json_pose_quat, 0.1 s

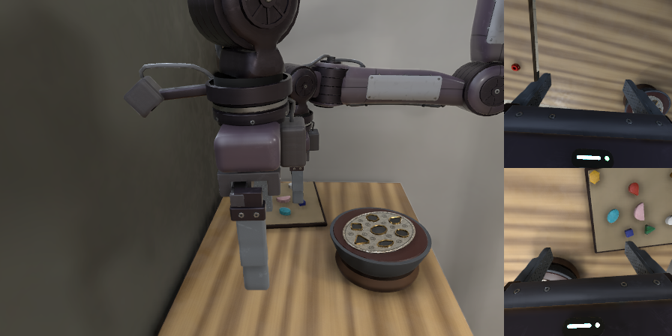R 438 -167 123, -1 0 -100, 0 -100 0, 110. L 486 194 259, 0 0 -100, 0 -100 0, 110. Base. Camera 457 473 461, 10 -90 -42, -99 -8 -7
{"right": {"position": [0.438, -0.167, 0.123], "rotation": [0.001, 1.000, 0.000, -0.003], "gripper": 0.110}, "left": {"position": [0.486, 0.194, 0.259], "rotation": [0.000, 1.000, 0.000, -0.001], "gripper": 0.110}, "base": [0.000, 0.000, 0.000]}

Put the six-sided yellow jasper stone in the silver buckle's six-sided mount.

{"right": {"position": [0.479, -0.177, 0.107], "rotation": [0.001, 1.000, 0.000, -0.001], "gripper": 0.070}}
